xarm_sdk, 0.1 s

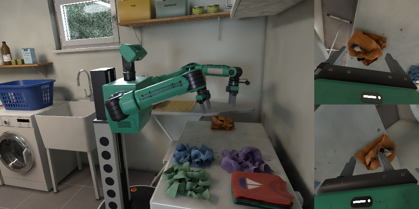R 502 210 119, 23 7 -97, 44 88 17, 64. L 664 255 150, -9 -9 -99, 9 -99 8, 110. Base. Camera 531 -1210 551, -24 93 -26, 97 24 -6
right.set_servo_cartesian([502.0, 210.1, 119.1, 170.0, 10.0, 151.9])
right.set_gripper_position(492)
left.set_servo_cartesian([663.6, 255.0, 150.0, 175.2, 5.5, 4.7])
left.set_gripper_position(847)
base.move(0.0, 0.0, 0.0)

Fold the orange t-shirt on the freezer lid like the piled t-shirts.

right.set_servo_cartesian([521.3, 212.1, 118.1, 168.6, 5.2, 144.5])
right.set_gripper_position(422)
left.set_servo_cartesian([675.0, 267.3, 147.3, 173.8, 6.9, 6.8])
base.move(-0.1, 0.1, 0.0)
